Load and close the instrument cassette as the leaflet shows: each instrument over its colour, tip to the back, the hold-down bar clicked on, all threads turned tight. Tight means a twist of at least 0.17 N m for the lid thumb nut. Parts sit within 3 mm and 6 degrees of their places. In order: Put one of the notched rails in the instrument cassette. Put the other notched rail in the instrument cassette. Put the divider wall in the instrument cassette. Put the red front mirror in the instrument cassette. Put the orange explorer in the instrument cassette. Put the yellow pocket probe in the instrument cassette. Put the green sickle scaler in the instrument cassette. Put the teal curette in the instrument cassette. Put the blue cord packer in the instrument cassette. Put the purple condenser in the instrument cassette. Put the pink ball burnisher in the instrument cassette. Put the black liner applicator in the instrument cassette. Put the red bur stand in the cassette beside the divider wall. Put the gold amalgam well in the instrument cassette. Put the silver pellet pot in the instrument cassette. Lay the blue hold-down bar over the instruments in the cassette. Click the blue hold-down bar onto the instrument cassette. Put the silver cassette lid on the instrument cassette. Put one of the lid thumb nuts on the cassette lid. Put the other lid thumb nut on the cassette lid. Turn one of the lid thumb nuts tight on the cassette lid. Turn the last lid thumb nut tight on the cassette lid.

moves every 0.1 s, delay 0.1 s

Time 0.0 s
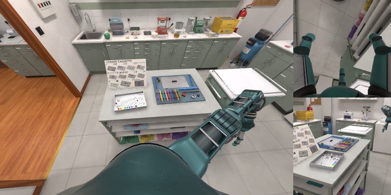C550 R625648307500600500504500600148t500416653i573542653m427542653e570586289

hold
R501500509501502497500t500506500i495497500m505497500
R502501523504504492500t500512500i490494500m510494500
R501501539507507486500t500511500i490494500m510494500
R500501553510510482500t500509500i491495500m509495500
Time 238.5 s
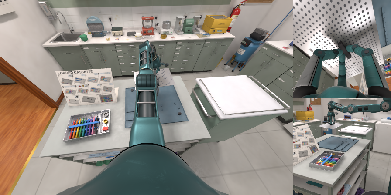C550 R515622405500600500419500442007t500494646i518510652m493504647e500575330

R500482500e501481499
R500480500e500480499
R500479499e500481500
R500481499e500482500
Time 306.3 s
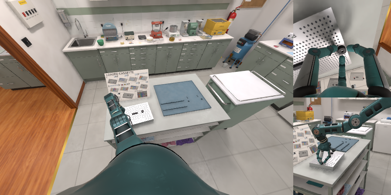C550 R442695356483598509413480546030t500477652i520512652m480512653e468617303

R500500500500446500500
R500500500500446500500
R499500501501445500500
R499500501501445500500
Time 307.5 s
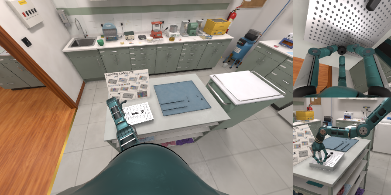C550 R441695356505598482528481406030t500477652i520512652m480512653e475630292

hold
R500500499499501500500t500502500i498499500m503498500
R500501499499503500500t500505500i496498500m505497500
R500500500500505500500
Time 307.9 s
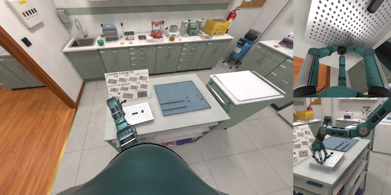C550 R442695356506598482529481406029t500477652i520512652m480511653e475630292

R500500500500509500500t500505500i496498500m505497500
R501500499500527500500t500499500i496498500m501499500
R502500499500545500500t500502499i498499499m503498498
R502500500500554500500t500507497i494496497m508496496
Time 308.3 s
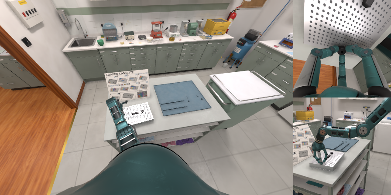C550 R441695356501598481508480402022t500480653i517510653m484509653e474630292

R501500500500556500500t500511495i490494494m512493493
R501500500500555499500t500511495i489494494m513492493
R501500499500555499500
R501499499500555500500
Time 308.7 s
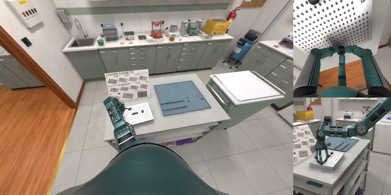C550 R442695356487598486434480427019t500481652i515508652m485509652e471627295

R501499499500555500500i491494495
R501499499499556500500
R501499499499556500500
R501499498500555500500
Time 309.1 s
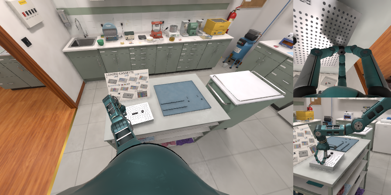C550 R442695355480598501402480501019t500481652i514508651m485509652e469621299

R500499498500555500500
R500499498499555500500
R500499498499555501500
R500499498500555501500
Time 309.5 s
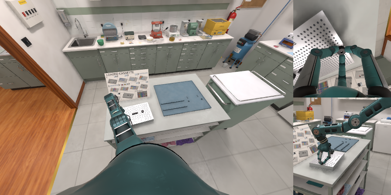C551 R442695355489598516443480579019t500481652i514508651m485509652e469616304

R499499499500555501500
R499499499499556501500
R499499499500556501500
R499499499500555501500
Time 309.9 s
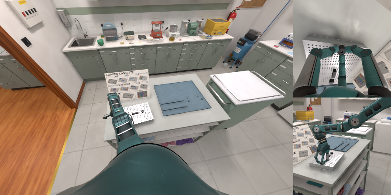C551 R442695355503598519510480598019t500481652i515508652m485509652e471617304

R499499499500555501500
R499499500501556501500
R499499500501556501500
R499499500501556501500t500511495i491493495m511493494
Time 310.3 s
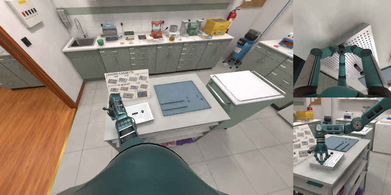C551 R442695355518598509585480549019t500481652i515509652m485508652e475624299

R499499501501556501500i491493495m511493494
R500499501502556501500i491493495m511493494
R500499501502556500500i492493495m511493494
R500499501501555500500i492493495m511493494
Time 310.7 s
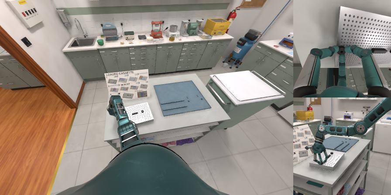C551 R442695355519598493593480470019t500481652i515508651m486508652e476629294

R500499501502551500500i492493496m511493494
R500499501502533500500i492493496m511493494
Ri492493496m511492494
Ri492493496m511492494
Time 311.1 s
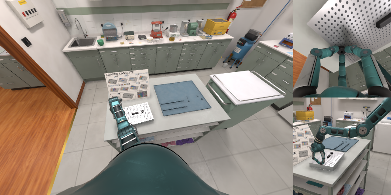C551 R442695355512598484560480423019t500481652i514508652m485508652e476630293

Ri493493496m511492494
Ri493493495m511492493
Ri493493495m511492493
Ri493493496m511492494
R499498501i493493496m511492494
Ri493492496m511492494
Ri493492496m511492494
Ri493492496m511492494
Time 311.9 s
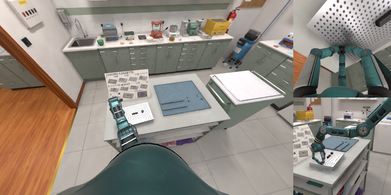C550 R441695356512598484560480422019t500481652i515508652m485509652e476630293

Ri493492496m511492494
Rt500506498i496496498m506496497
R500498501500499500500t500499500i500500499m501500500
R499497501500495501500i501500500m499500500
R499498500500489501500t500498500i501501500m499501500
R500500499500476500500t500498500i502501500m498501499
R500501499500460499500t500497500i503502500m497502500
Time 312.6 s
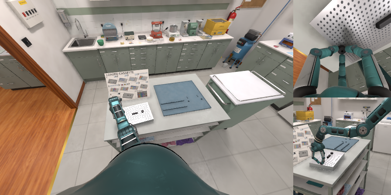C550 R441694356512598486566481427021t500480652i516509652m484509653e476630293

R500500499500450500500i503502500
R500500498500446500500i503502500m497502500
R500501498500445500500t500499500
R500500499499445500500
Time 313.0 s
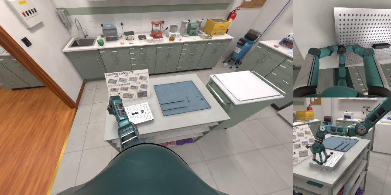C550 R441694355520598500598480497028t500477652i519511652m481511653e476627296

R501500499499445500500
R501500500500445501500
R501500500500446501500
R501499500499446500500
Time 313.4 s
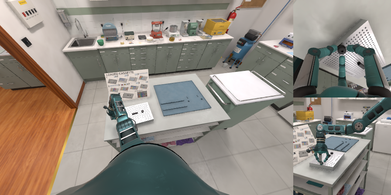C550 R441694355515598513575480563030t500476652i520512652m480512652e474623300

R501499499500446499500
R501499499500446500500
R501500500499445500500
R501499501500445499500
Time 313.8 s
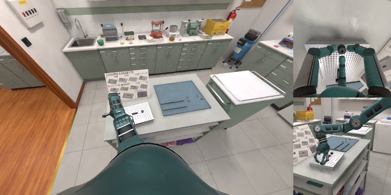C550 R442694355501598520505480598030t500476652i520512652m480512652e471618304

R501500500500446499500
R500500500500446500500
R500500500500445500500
R501500500500445500500
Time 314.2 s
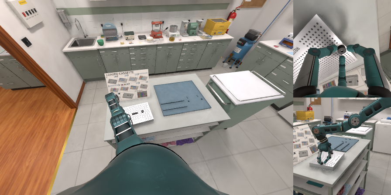C550 R442694356486598514431480570030t500476652i520512652m480512652e468616304

R500500501500446500500
R500500501500446500500
R499500501501445500500
R499500501501445500500
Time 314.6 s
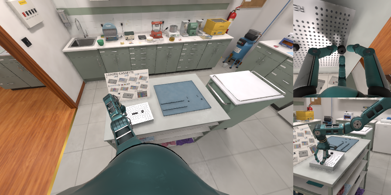C550 R442694356480598499402480497030t500476652i520512652m480512652e469621300

R499500500500446499500
R500500500501446500500
R499500500501446501500
R500501500500446500500
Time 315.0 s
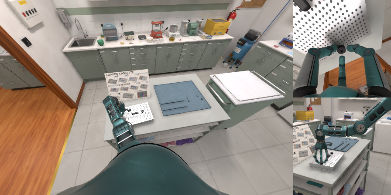C550 R441694356487598485437480425030t500476652i520512652m480512652e471627295

R499500500500445500500
R499500500500445500500
R500501500501458500500
R500501501501480501500
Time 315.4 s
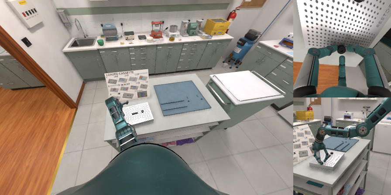C550 R441694356503598480512480403030t500476652i520512652m480512652e474630293

hold
hold
hold
hold
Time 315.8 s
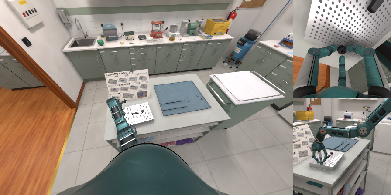C550 R441695356505598482529481406030t500476652i520512652m480512652e475630292

hold
R501500499
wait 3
R500501500500501500500t500505500i497498501m504498500
R500501500500502499500
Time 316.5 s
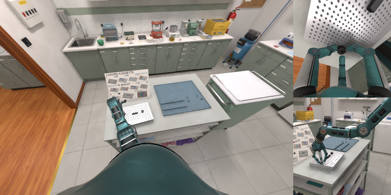C550 R442695356505598482529481406030t500476652i520512652m480512652e475631292

R500500500500504499500t500505500i496498500m504497500
R500500500500509500500t500499500i495497500m505497500
R501500500500527500500t500502499i497498499m502499499
R502500499500545500500t500506497i494496497m506497497
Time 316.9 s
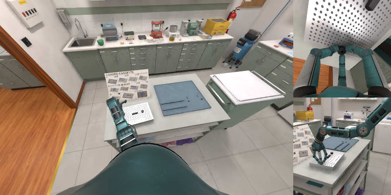C550 R442695356504598481522481404022t500480653i517510653m484509653e475630292

R502500500500554500500t500511496i490494494m510494494
R501500500500556500500t500511495i490494494m511493493
R501500500500555500500m511493494
R501500500500555500500t500510496
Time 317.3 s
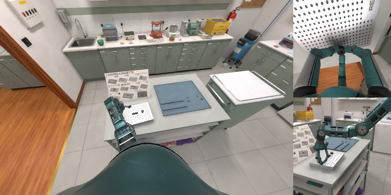C550 R442695356490598483450480415018t500481652i514508651m485509652e472628294

R501500499500555499500
R501500499500555499500
R501500499499555500500
R501500499499556500500
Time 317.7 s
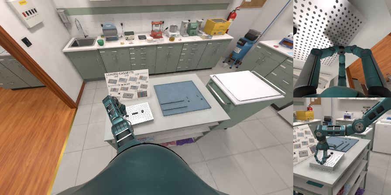C550 R442695356481598497404481480018t500481652i514508651m485509652e469623298

R501500499499556500500
R501500499499555500500
R500500499499555500500
R500499498500556501500m510493494
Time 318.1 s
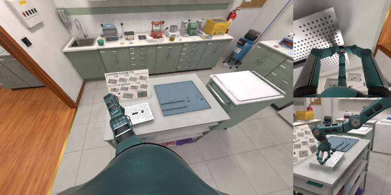C550 R442695356485598512421481558018t500481652i514508651m485509652e468617304

R500500499500556501500m510493494
R500500499499555501500m509493495
R499500499499556501500m509493495
R499500499500556501500m508493495
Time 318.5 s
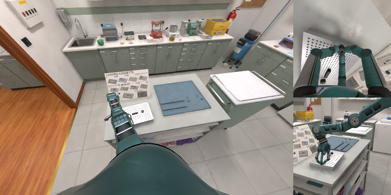C551 R442695355499598520489480597018t500481652i514508651m486508651e470616305

R499500500500556501500m508493495
R499500500500556502500m508493495
R499500500501556502500t500510495i492494496m507493496
R499500500501556501500i492494496m507493496
